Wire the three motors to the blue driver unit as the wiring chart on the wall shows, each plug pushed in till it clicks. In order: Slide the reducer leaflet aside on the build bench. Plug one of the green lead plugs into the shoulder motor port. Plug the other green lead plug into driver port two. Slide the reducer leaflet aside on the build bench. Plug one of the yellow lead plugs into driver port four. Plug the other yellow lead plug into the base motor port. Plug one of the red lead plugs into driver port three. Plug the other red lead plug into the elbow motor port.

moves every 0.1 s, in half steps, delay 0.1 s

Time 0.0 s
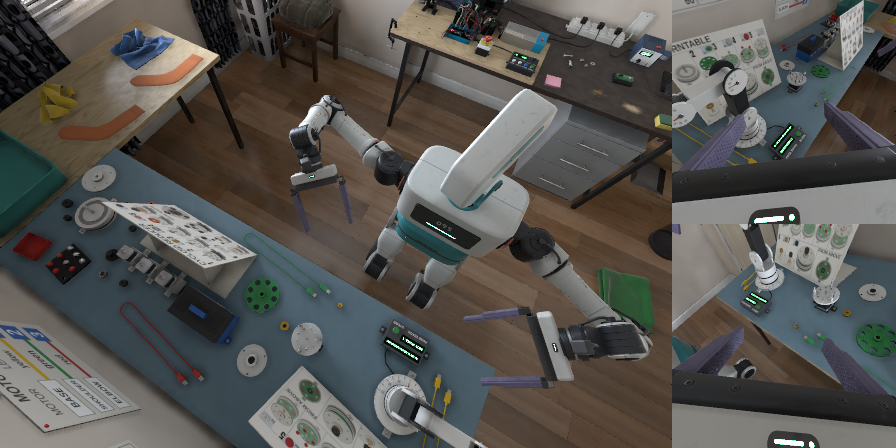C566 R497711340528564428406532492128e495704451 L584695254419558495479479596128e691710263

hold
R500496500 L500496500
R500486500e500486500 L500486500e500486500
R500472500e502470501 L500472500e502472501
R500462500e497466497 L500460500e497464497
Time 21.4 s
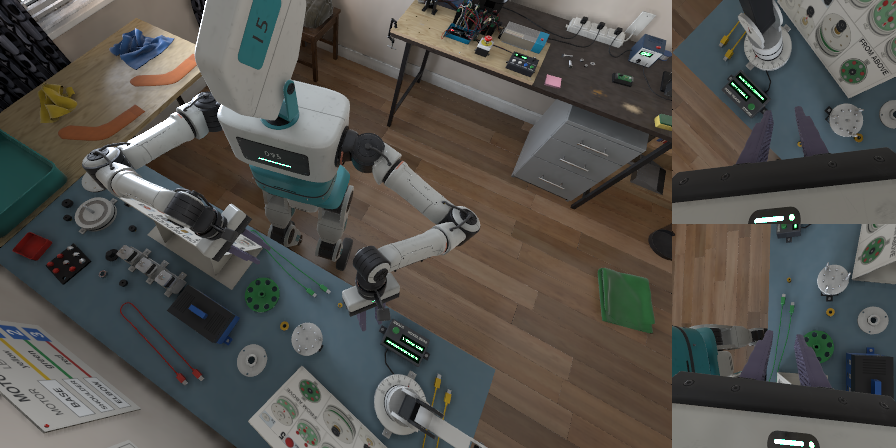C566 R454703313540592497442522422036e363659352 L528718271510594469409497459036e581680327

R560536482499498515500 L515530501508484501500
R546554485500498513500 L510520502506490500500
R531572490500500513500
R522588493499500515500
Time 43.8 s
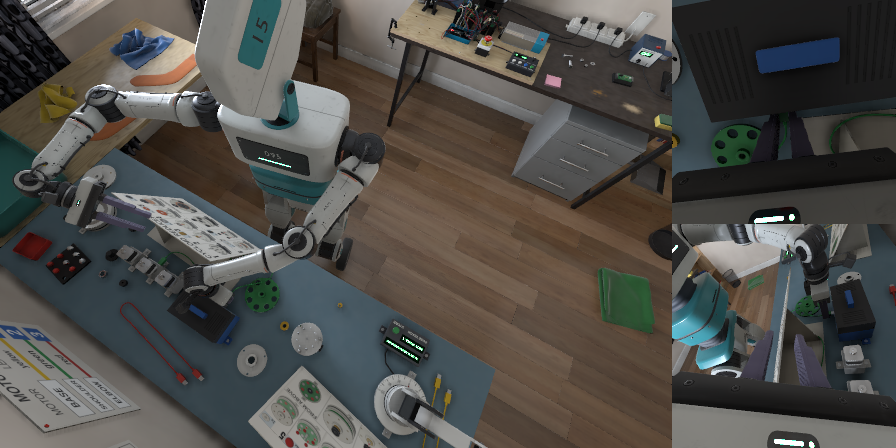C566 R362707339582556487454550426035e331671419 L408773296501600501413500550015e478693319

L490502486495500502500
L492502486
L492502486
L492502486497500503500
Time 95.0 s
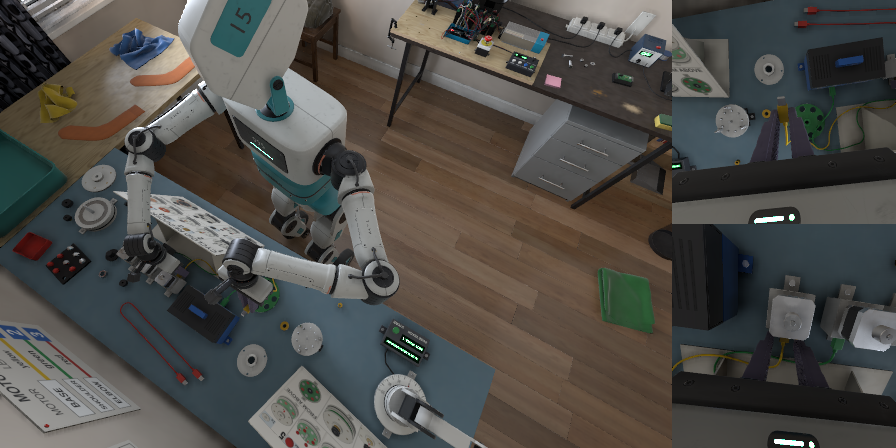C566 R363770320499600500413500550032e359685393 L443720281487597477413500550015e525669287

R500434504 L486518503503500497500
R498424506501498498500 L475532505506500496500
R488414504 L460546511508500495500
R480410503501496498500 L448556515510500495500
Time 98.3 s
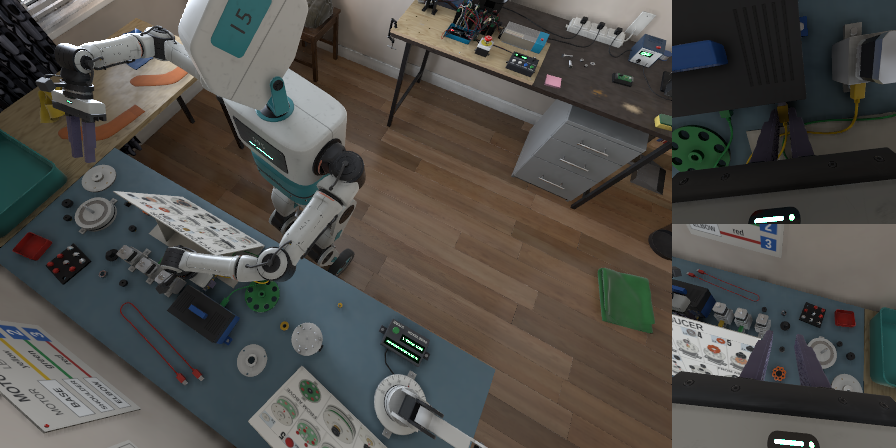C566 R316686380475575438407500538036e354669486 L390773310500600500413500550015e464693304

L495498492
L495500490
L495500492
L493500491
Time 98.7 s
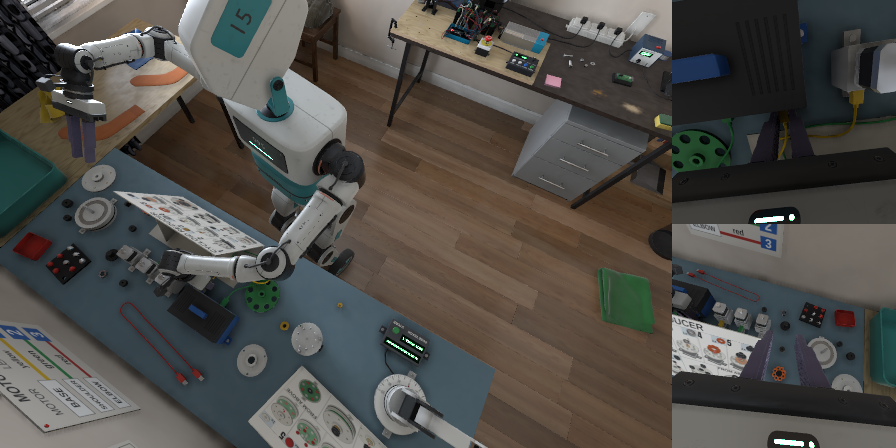C566 R316686380475575438407500538036e354669485 L389773308500600501413500550015e463693304

L493500491497500501500
L493500489
L492500486497500503500
L491500484
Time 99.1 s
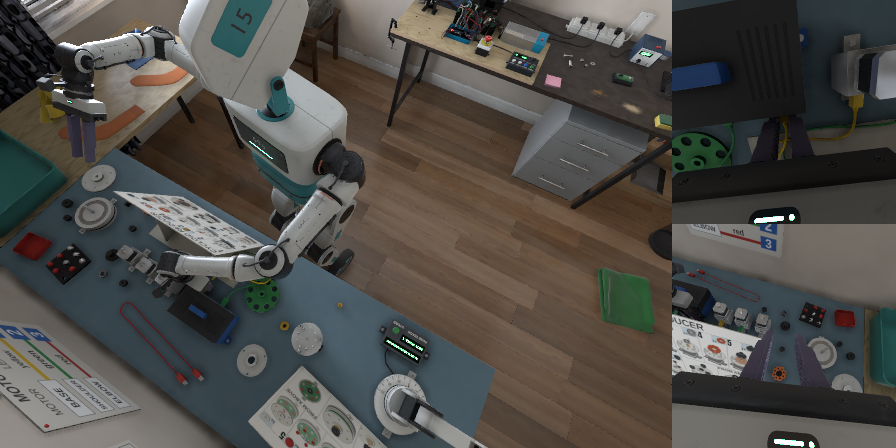C566 R316686380475575438407500538036e354669485 L388773307500600500413500549015e462692305

L491500484495500502500
L490502481
L488502476
L486502475
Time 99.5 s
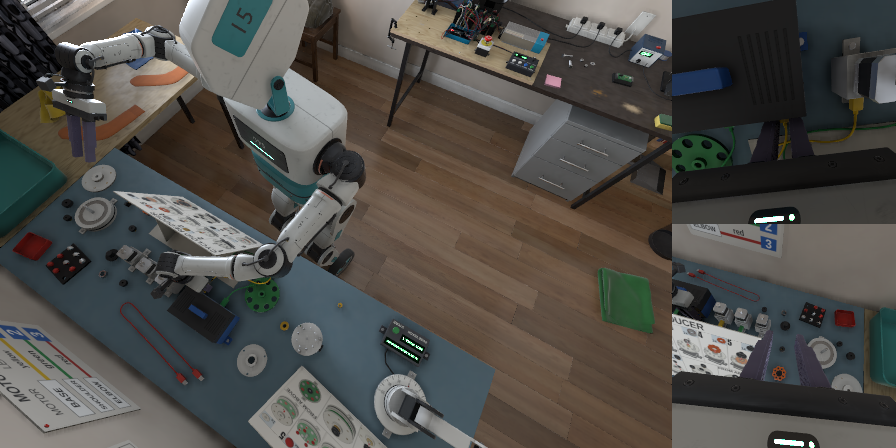C566 R316686380475575438407500538036e354669486 L388773306500600500413500550015e461692306

hold
L491502484494500504500
L494502487
L495502492
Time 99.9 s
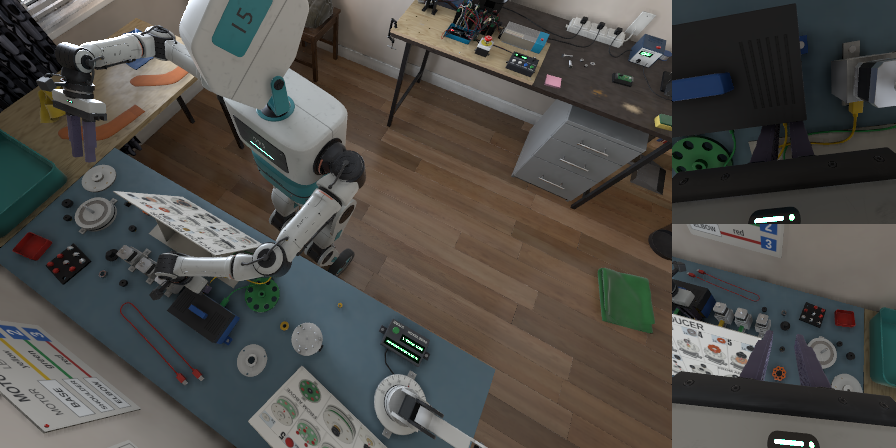C566 R316686380475575438407500538036e354669486 L387773305500600499413501550015e461692306

L498500495499500502500
L500500500502500501500
L501500503502500501500
L502500505
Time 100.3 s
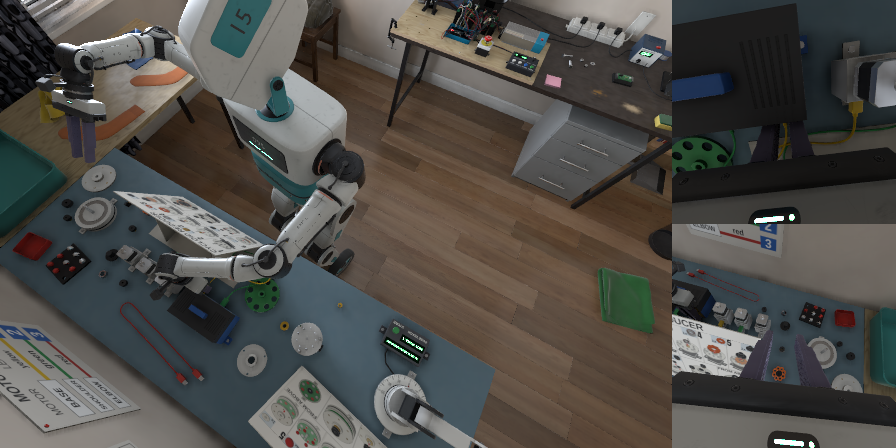C566 R316687380475575438407500538036e354669485 L387773305500600500413500550015e461692306

hold
hold
L501500503503500499517
hold
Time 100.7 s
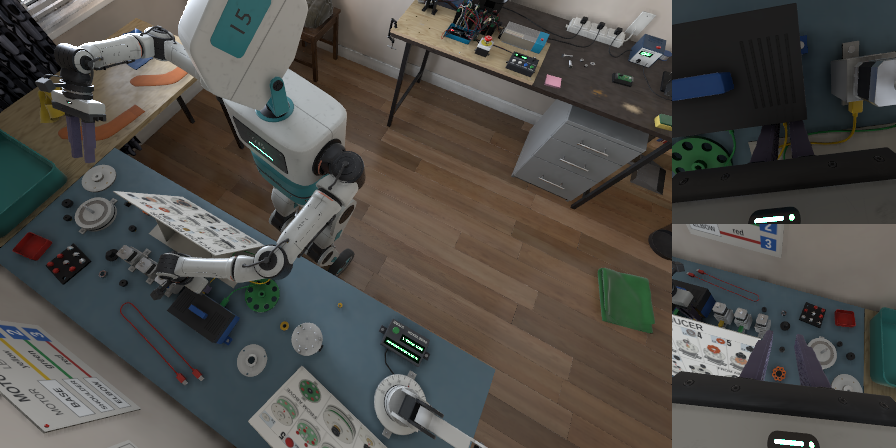C566 R316687380475575438407500538036e354669485 L387773305499600500413500550015e462692305

hold
hold
hold
hold
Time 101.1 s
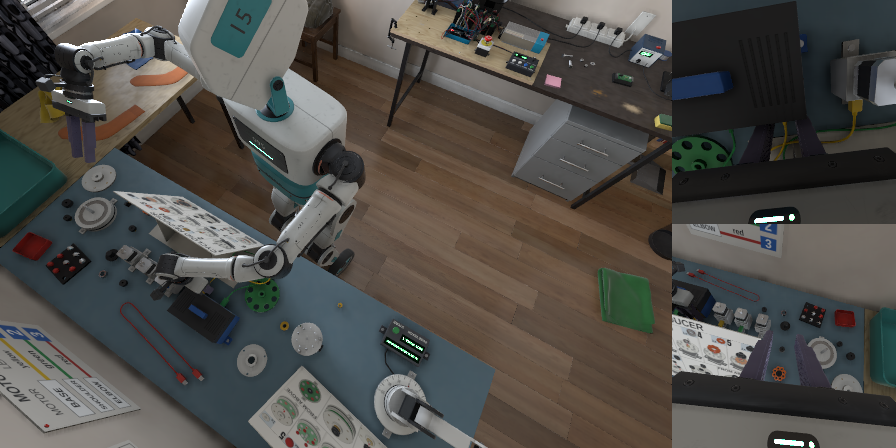C566 R316687380475575438407500538036e354669485 L388773306500600501413499550032e462692306

L501500498
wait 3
L500494500
L499484502
L501470503
L503456503
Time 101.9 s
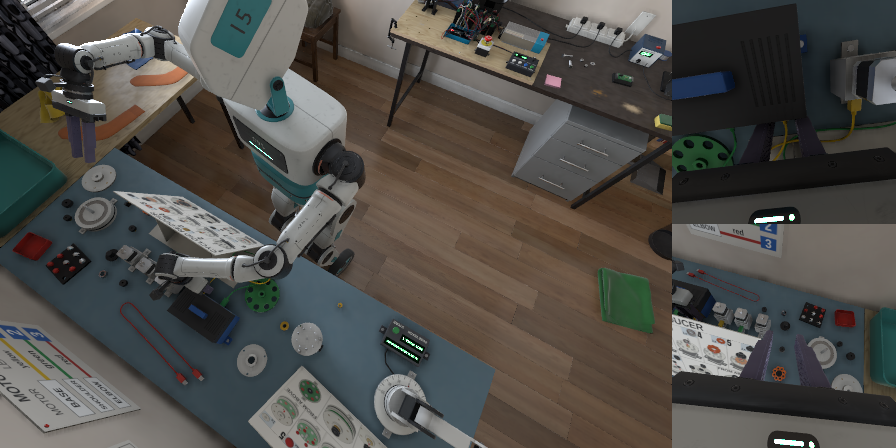C566 R316687380475575438407500538036e354669485 L387771306500600501413499550032e462692305

L505444504498500499500
L507436503
L513432499495504502500
L522430493492506505500
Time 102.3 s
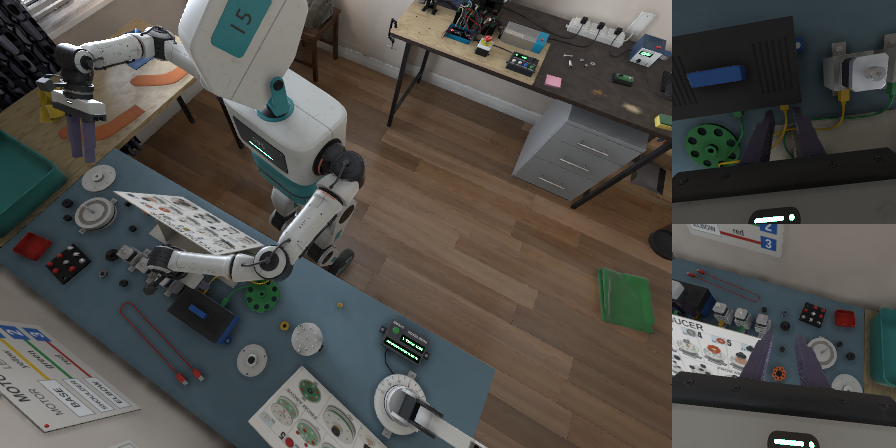C566 R316687380475575438407500538036e354669485 L389760306500600500413500550032e464686302

L529426490488510508500
L533424485486512510500
L533432485486512508500
L530444488489510507500
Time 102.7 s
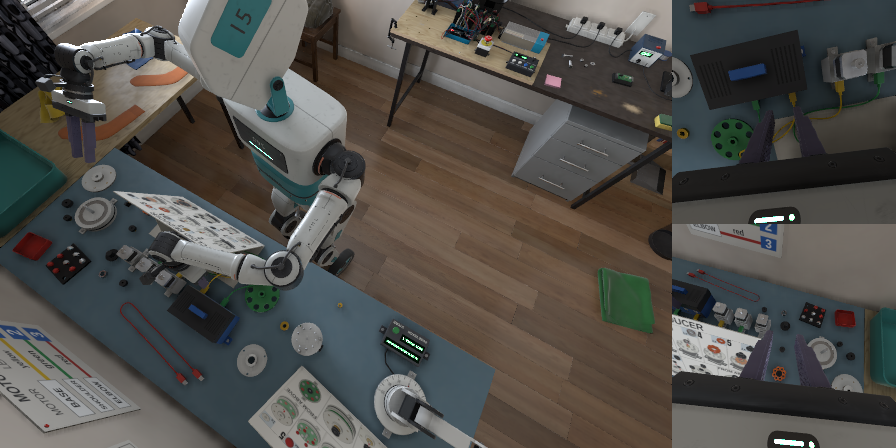C566 R316687380475575438407500538036e354669486 L394743304493599491417499556032e473678295

L521460491492508505500
L513474494495504502500
L507490498497502501500
hold
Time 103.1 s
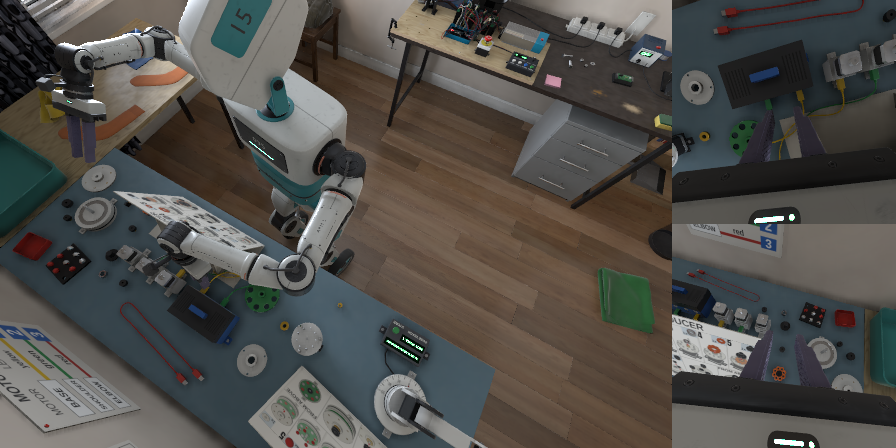C566 R316686380475575438407500538036e354669486 L399734302487598484421499561032e480673292

hold
L500500500
hold
B500500504
B500500511
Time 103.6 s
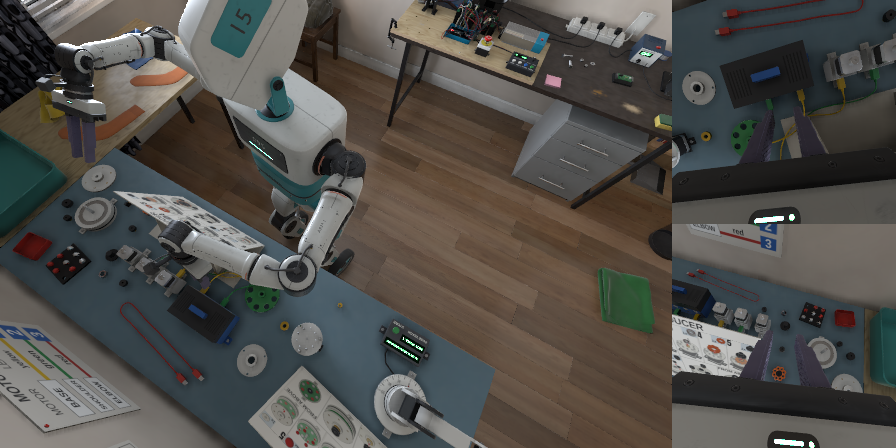C566 R316687380475575438407500538036e354669485 L400734302487598484421499561032e480673291

B500500520
R501500498 L501500498 B500500529
B500500537
R501500498 B500500544
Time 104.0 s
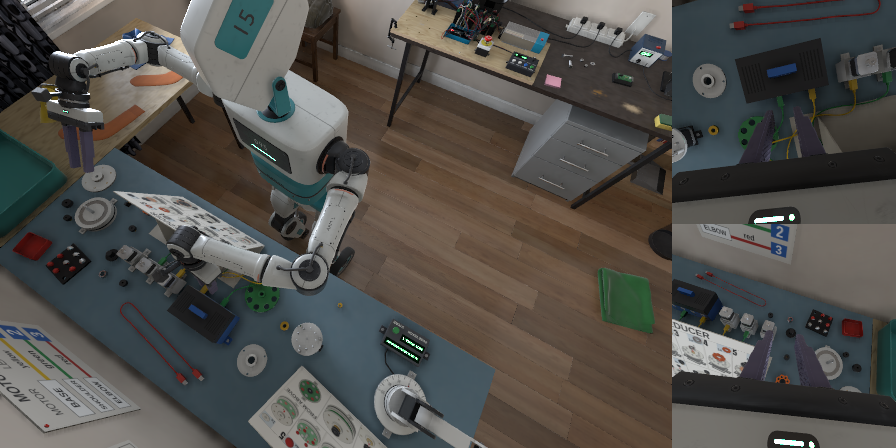C566 R318687369480575437405500531036e350669479 L408734297488598483417500555032e487673292

B500500550
R501500498 B500500557
L503500499 B500500563
B500500568
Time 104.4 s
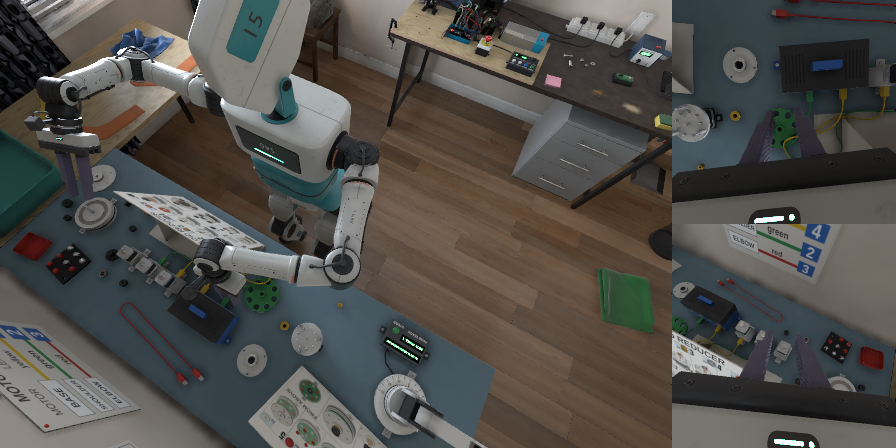C566 R327687344490575434401500515036e341669459 L427734288491598481409499541032e505673296

B500500572
B500500576
B500500579
B500500581
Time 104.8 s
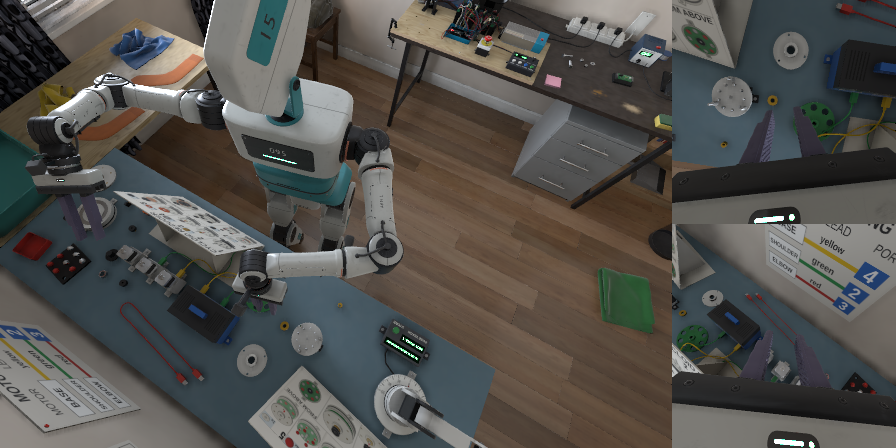C566 R346687314505575434400500493036e334669429 L456734281495598480402499520032e530673306

B500500581
B500500581
B500500581
B500500580
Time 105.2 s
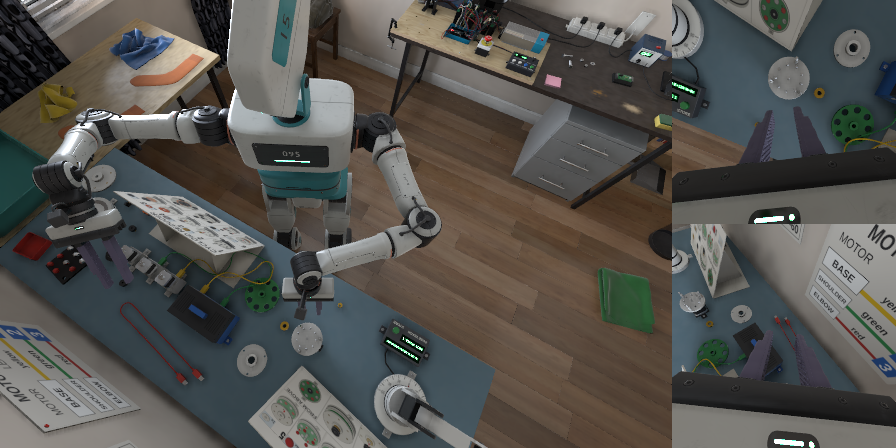C566 R375687285521575437405500468036e334669395 L489734281500598479400499495032e555673323

B500500577
B500500573
B500500569
B500500564
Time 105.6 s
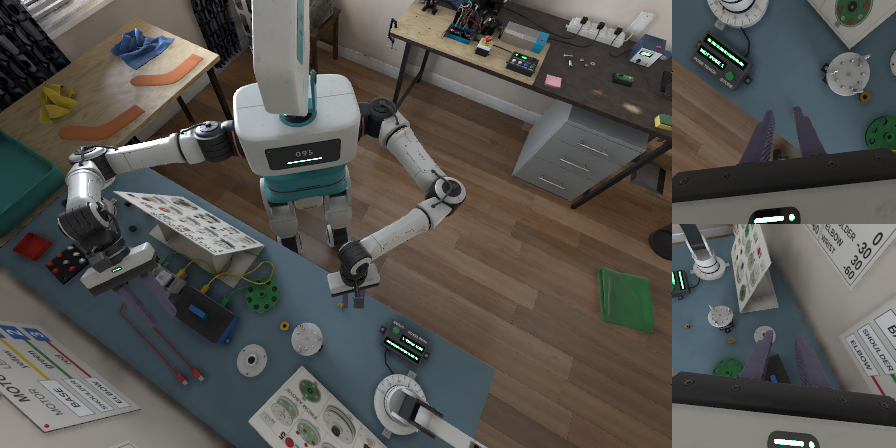C566 R406687266535575444415500447036e342669363 L519734289505598480404499472032e573673345

B500500559
B500500553
B500500546
L498500499 B500500538
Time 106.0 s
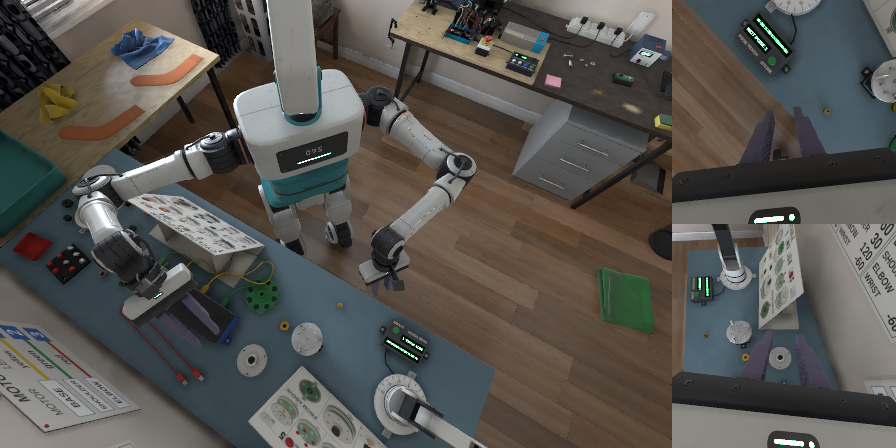C566 R433687257544575451426500433036e353669340 L540734299508598481410499455032e584673365

B500500530
R497500501 B500500522
B500500514
R496500500 L498500499 B500500507
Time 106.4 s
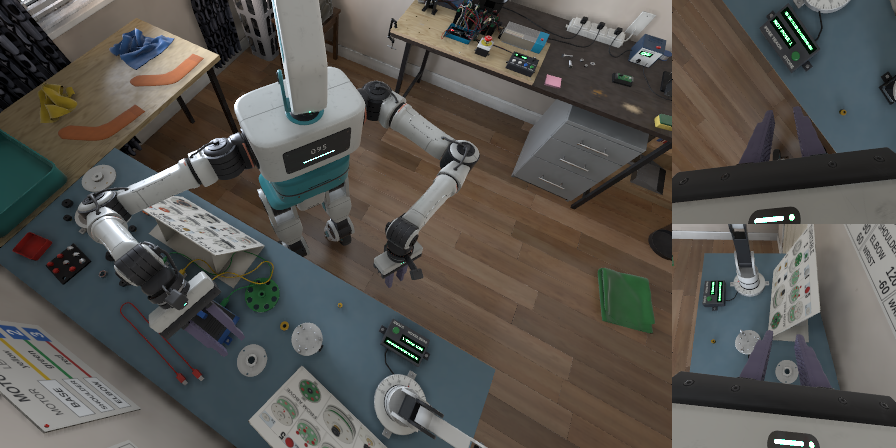C566 R446687255548575455432500427036e361669329 L549734305510598482415499448032e587673376

hold
hold
hold
hold
R492508499501500503500 L507498503496502499504
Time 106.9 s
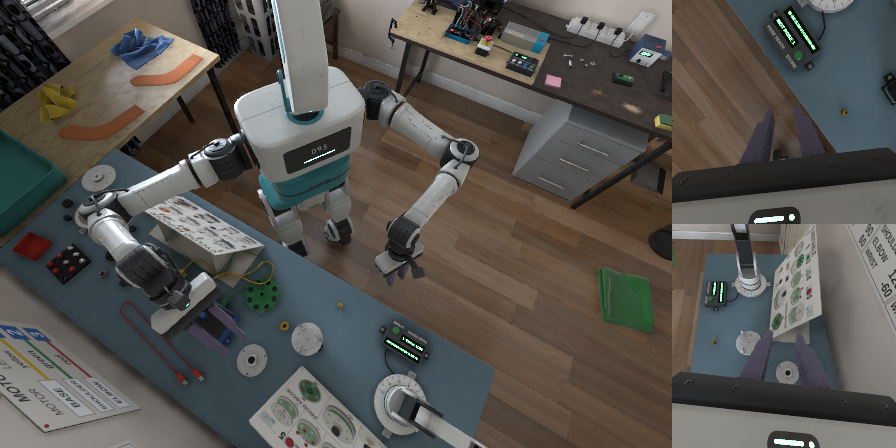C566 R446687254549575455432500427036e361669328 L549734305510598482415499447032e588673377

R481520495504498506500 L517496506493502497500
R463536491509498510500 L532492512488504493500
R447552487512498513500 L543490516480508490500
R433566486513496518500 L554486520474510488500
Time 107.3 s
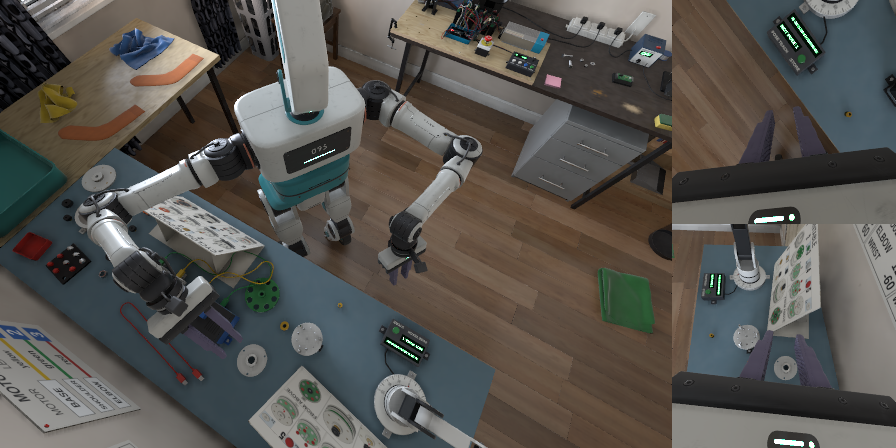C566 R442691253546578458433500426036e361670328 L553733307513596477414499449032e591673381

R427572484516496521500 L562484523471510485500
R423574482518496521500 L566484524471510485500
R422576481518496521500 L566484524471512485500
R422574481516496521500 L565482526471512485500
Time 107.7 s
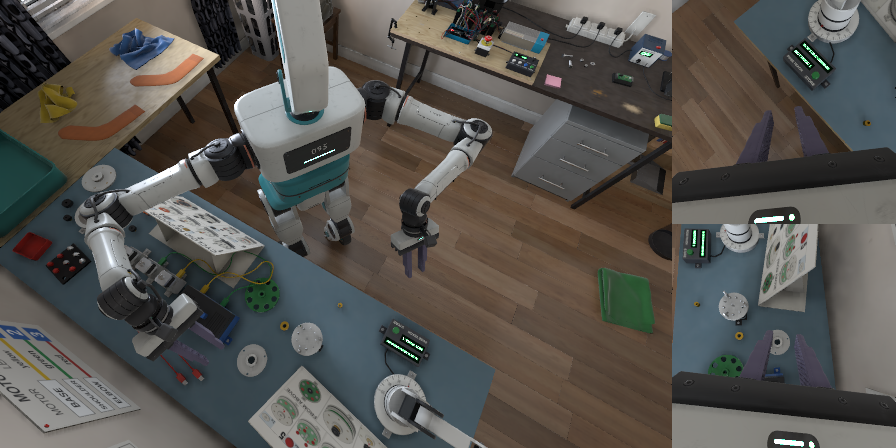C566 R426706250536588469435500424036e361670328 L566729311519587456410498456036e602674399

R422572481516496521500 L563482526471510485500
R422574481516496521500 L556482523474510488500
R423574482516496521500 L546486519478508490500
R432576483514496520500 L534488513484506492500
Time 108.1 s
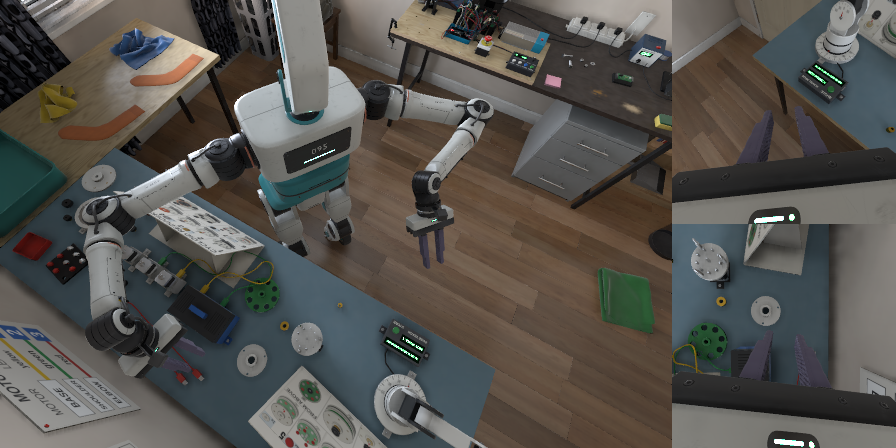C566 R409723246523596482438500421036e363671325 L580725317523574436406499465036e608676421

R443578481512498519500 L520494510491504495500
R458580480509498516500 L509496503
R472582483508498514500e526506469 L504500501
R480582484507498511500
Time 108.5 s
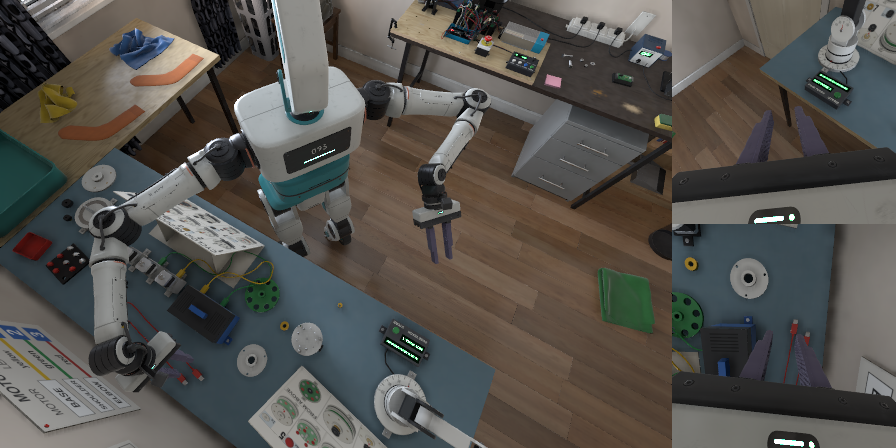C566 R396740242510599493440500420036e368673319 L585724319524567430405500468036e608677430

R485580482505500510500
R488576485505500508500
R492562486504500508500
R493544491502500505500
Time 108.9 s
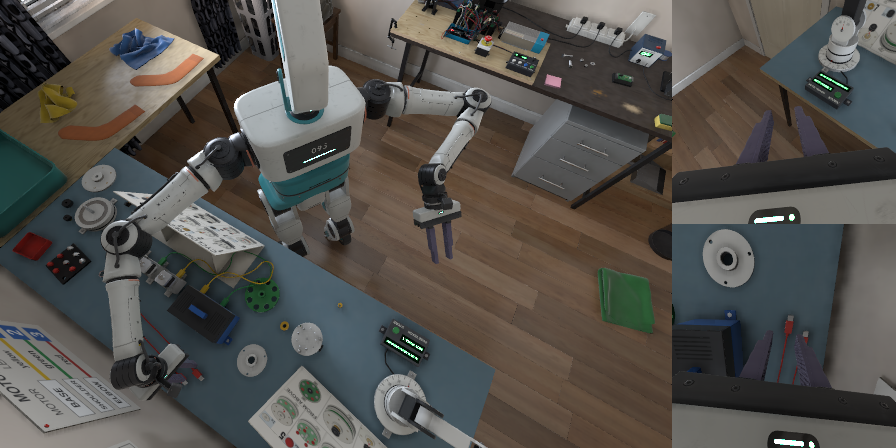C566 R393757239503600499441501419036e376676312 L585724319524567430405500468036e608676430

R495526496
R497512497499500502500
hold
hold
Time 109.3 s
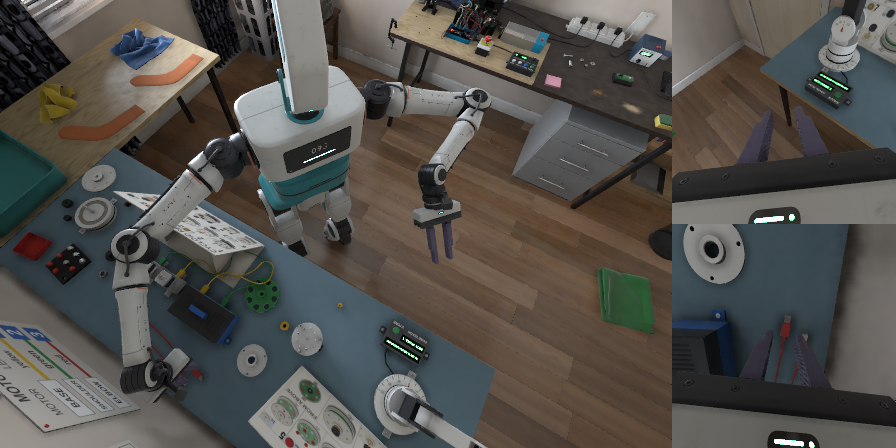C566 R392764238500600500441500419036e379679309 L585724319524567430405500468036e608676430

hold
R500504500500500500492
R500512500
R499522502500502500500
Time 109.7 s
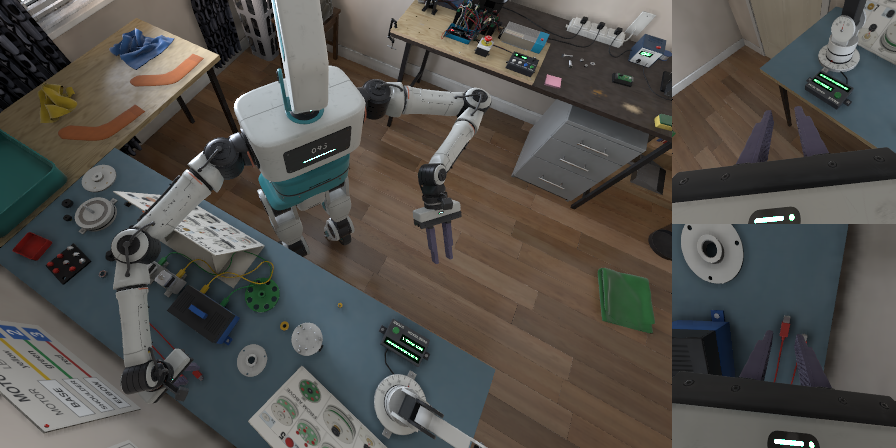C566 R392765237500600500441500419036e380679309 L585724319524567430405500468036e608676430

R497528501500504500500
R497530501
R498528499500502500500
R498524499
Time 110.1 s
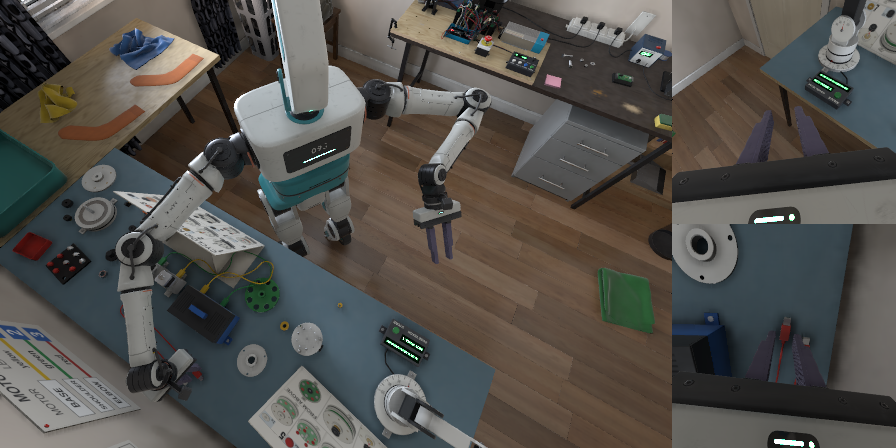C566 R391771238500600500440500420028e381681309 L585724319524567430405500468036e608676430

R500522500
R500520500
R500518500
R500512500
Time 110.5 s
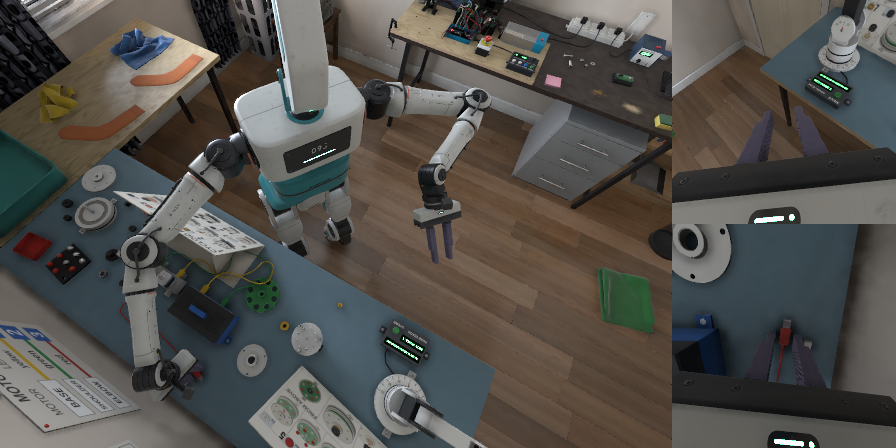C566 R391776238500600500439500421028e382683308 L585724319524567430405500468036e608676430

R500508500
hold
hold
R500500500500500500472
hold
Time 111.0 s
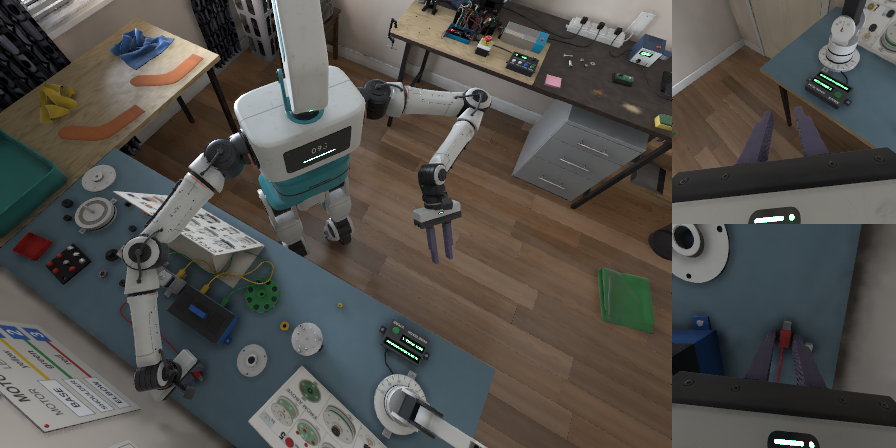C566 R391777238500600500439500421028e383684308 L585724319524567430405500468036e608676430

hold
hold
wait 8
R500494500
R499484502500502500500
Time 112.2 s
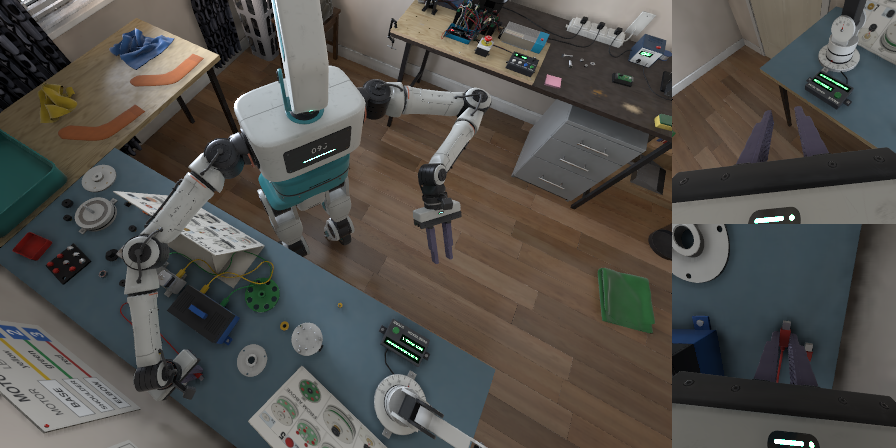C566 R391777238500600500439500421015e383684308 L585724319524567430405500468036e608676430

R498468506500506500500
R496454511500510500500
R496442518500518500500
R494434523500526500500
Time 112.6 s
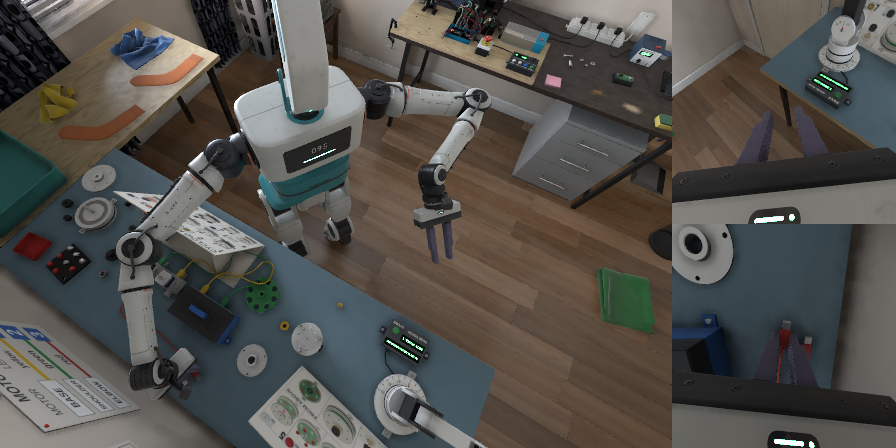C566 R391771239500600500436500423015e379681310 L585724319524567430405500468036e608676430

R492430527500530500500
R490428533501534498500
R489428541503536499500
R487432546503536499500
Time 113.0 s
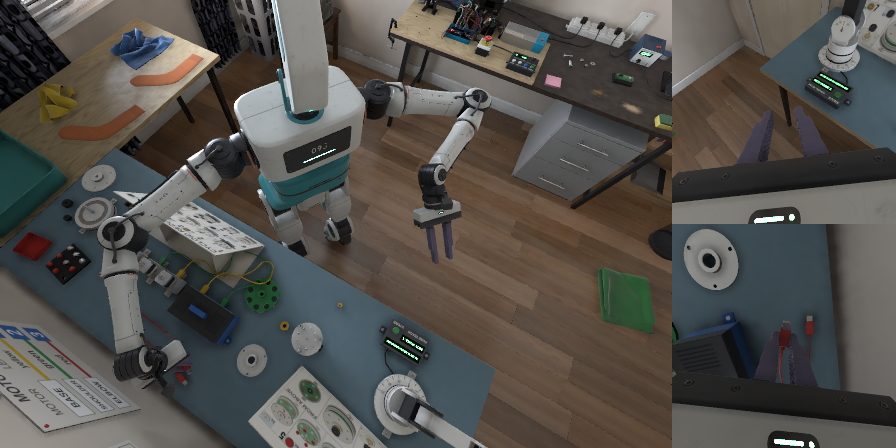C566 R389756245500600499420499440015e370675317 L585724319524567430405500468036e608676430

R486438548502536501500
R488444551502536501500
R491454554503534499500
R494466557501534498500
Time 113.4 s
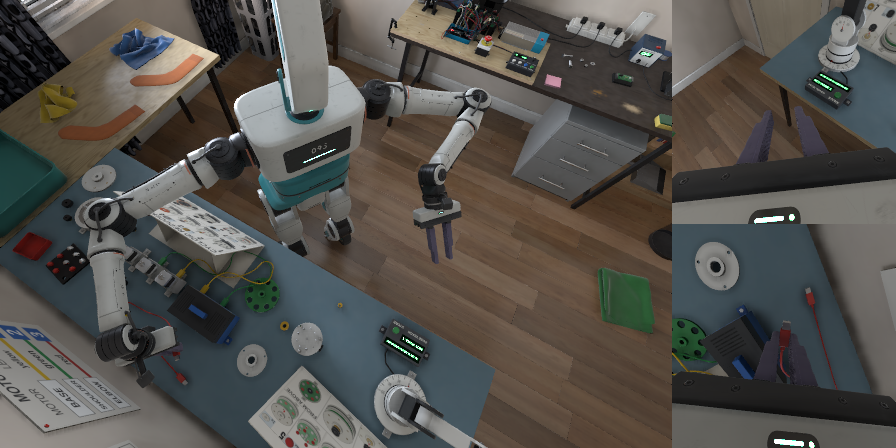C566 R386742255499600499407499464015e362672327 L585724319524567430405500468036e608676430

R499478561503536499500e472504547
R503484567502536501500e474510548 Le497498501
R507490573502536501500e473510554
R511492579501536498500e476508559
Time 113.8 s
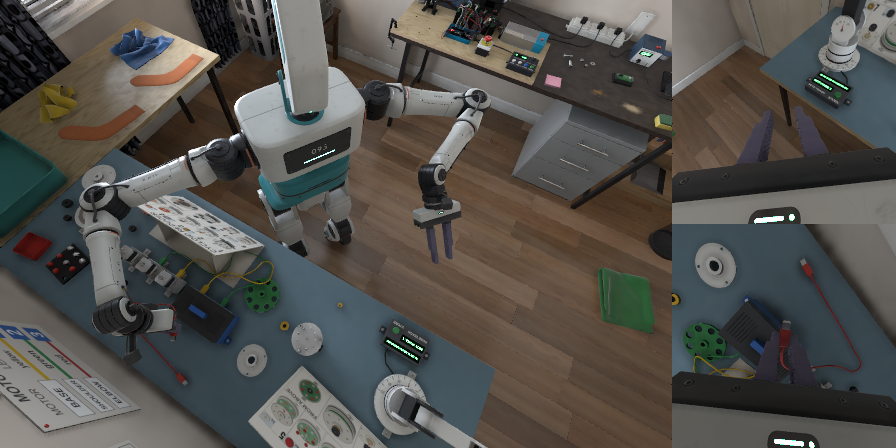C566 R386736269499600499401499490015e355673338 L585724319524567430405500468036e608676430

R513496580503536499500
R518498577503536499500
R522502572503534499500
R527508565503534499500
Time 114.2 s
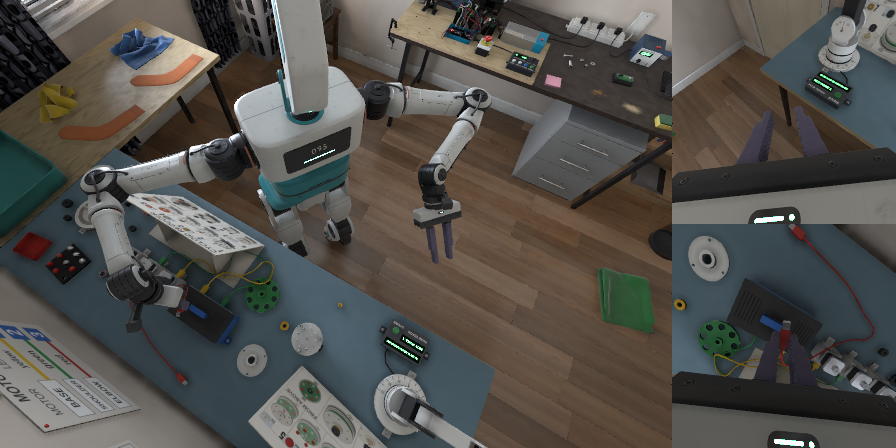C566 R389734286499600499402500517015e351674350 L585724319524567430405500468036e608676430

R532524559503534499500
R532540550501532498500
R529558543501526498500e497502520
R525572535500518500500e498502510
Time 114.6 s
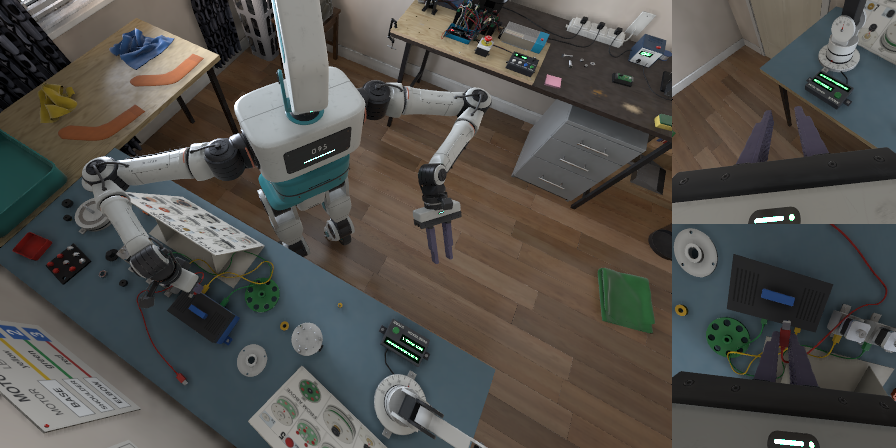C566 R396739299500600500409500542015e349674358 L585724319524567430405500468036e608676430

R519578524500510500500e501500498 Le499502502
R512576513e502496490
R507572505e504498482 Le500498500
R503566503
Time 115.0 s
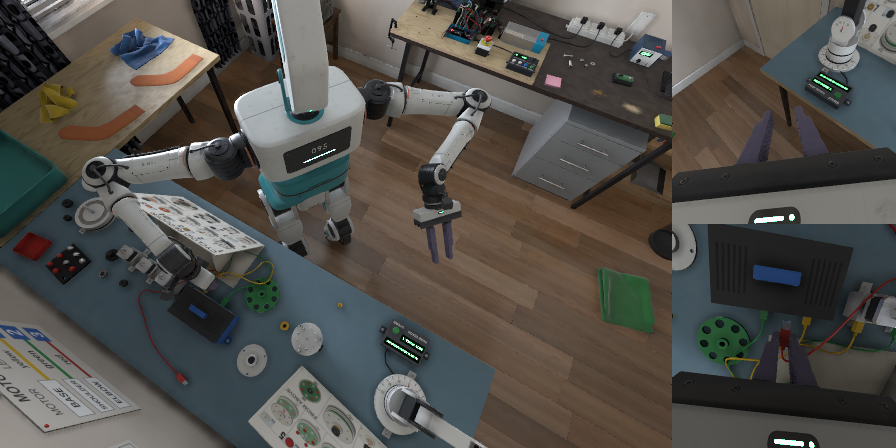C566 R400756304500600500413500550015e349674357 L585723319524567430405500468036e608677430

R500556500
R499550502
R502538501
R500526500
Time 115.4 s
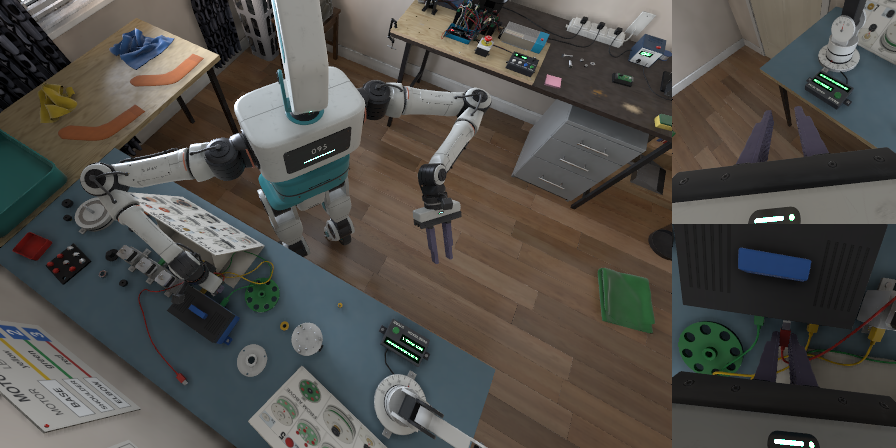C566 R400769305500600500413500550015e350673353 L585724319524567430405500468036e608676430

R500516500
hold
R500502500
R500500500
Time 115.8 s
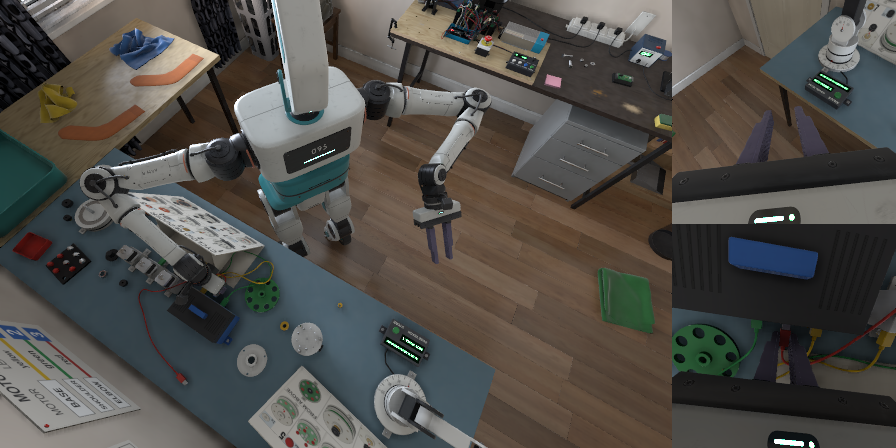C566 R400773305500600500413500550015e350673351 L585724319524567430405500468036e608676430

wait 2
R499498497500502500500
R496496494
R495498492
R495498492
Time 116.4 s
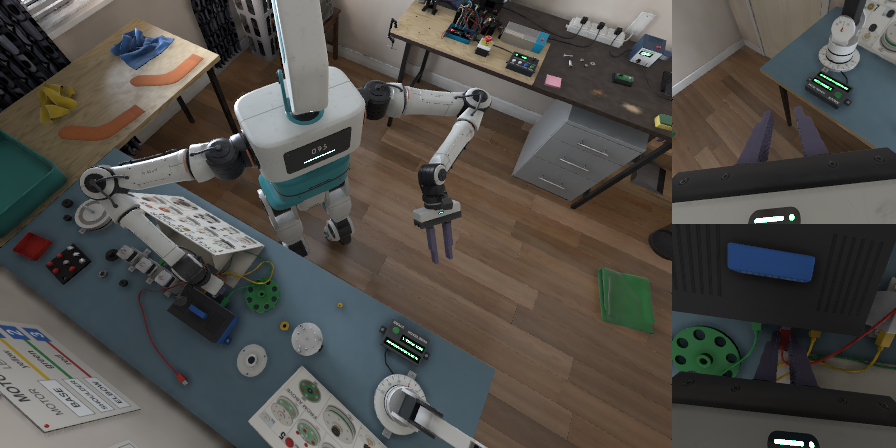C566 R400773304500600500414500550015e350673351 L585724319524567430405500468036e608676430

R495500490
R495500490
R495500490
R495500492
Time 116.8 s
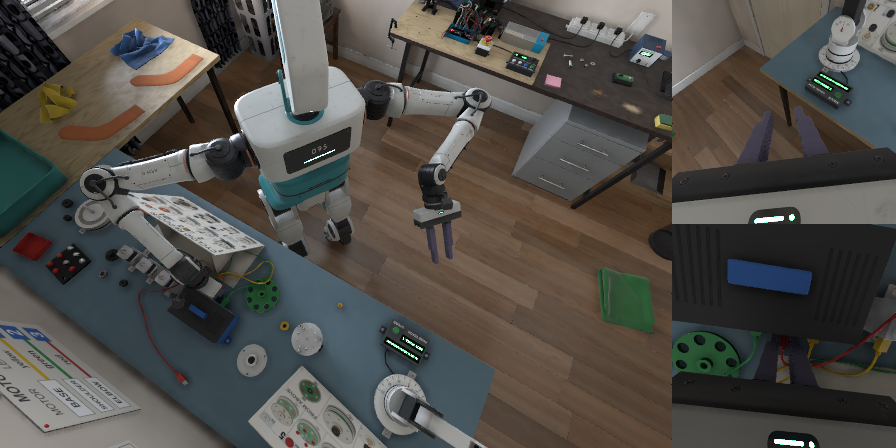C566 R399773302500600500414500550015e351673350 L585724319524567430405500468036e608676430

R495500490
R494500487497500501500
R491500484495500502500
R491500484
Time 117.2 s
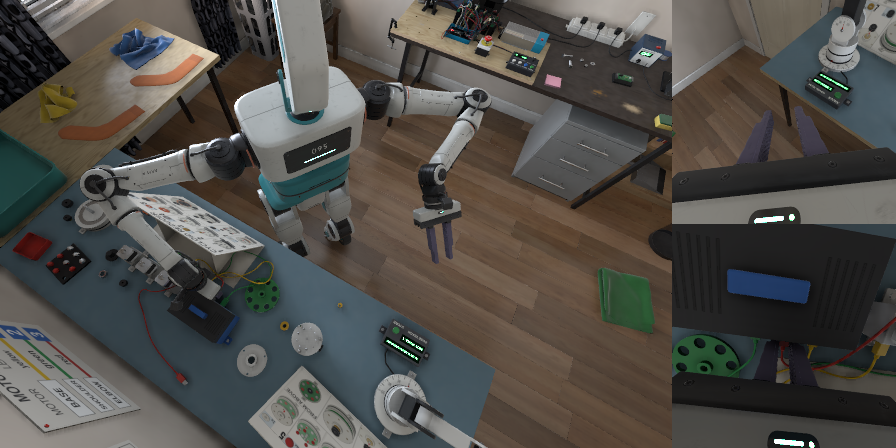C566 R398773301500600500414500550015e351673350 L585724319524567430405500468036e608676430

R489500483495500502500
R489500479
R487500478
R490500481
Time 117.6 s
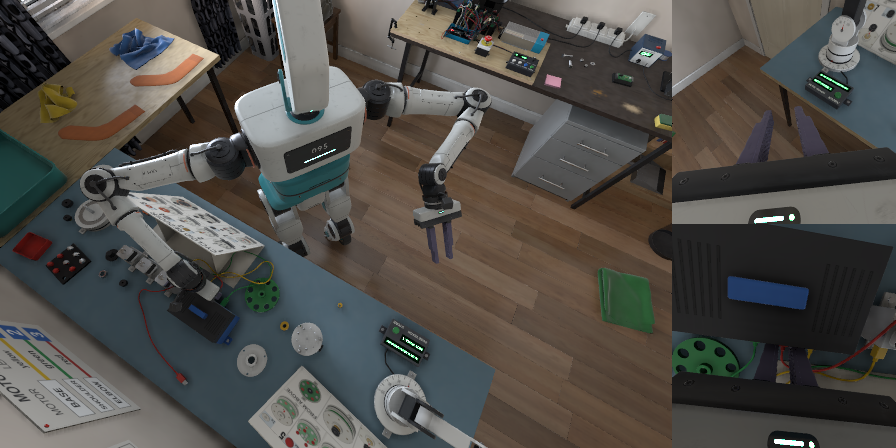C566 R397773300500600500413500550015e351673349 L585724319524567430405500468036e608676430

hold
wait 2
R493502489
R496500492
R499500497500502500500
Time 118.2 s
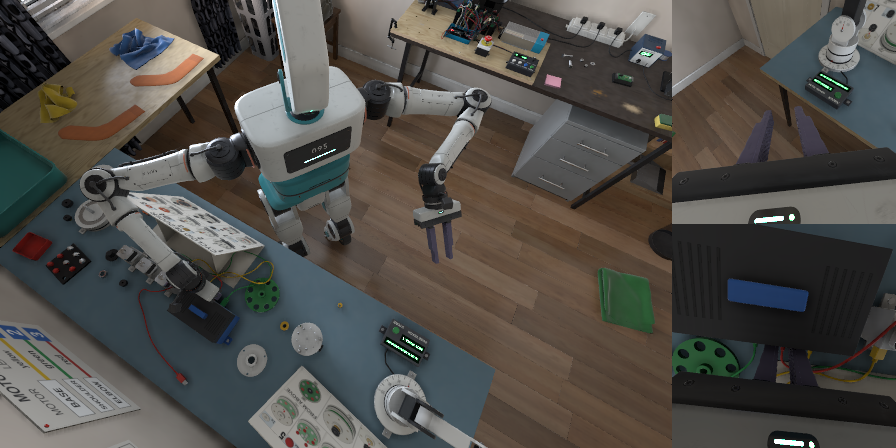C566 R397773300500600499413500550015e351673349 L585724319524567430405500468036e608676430

R502500501503500499500
R503500503
R502500505
hold
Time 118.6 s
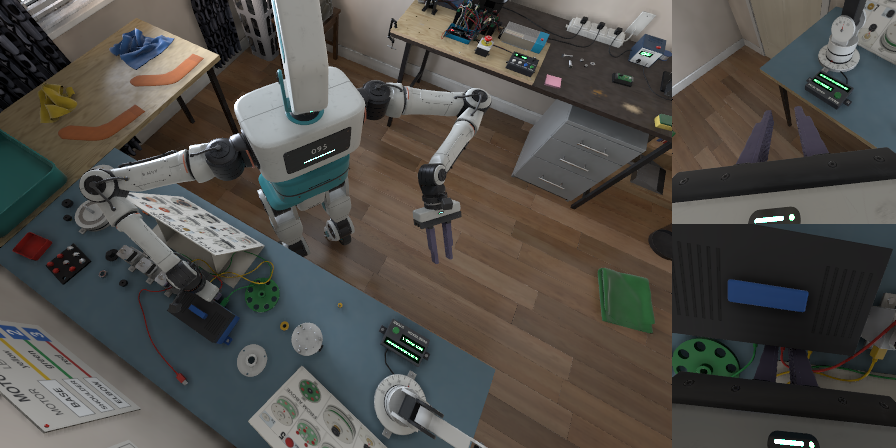C566 R397773300500600500413500550015e351673349 L585724319524567430405500468036e608676430

hold
R503500503501500498517
R501500503
hold
hold
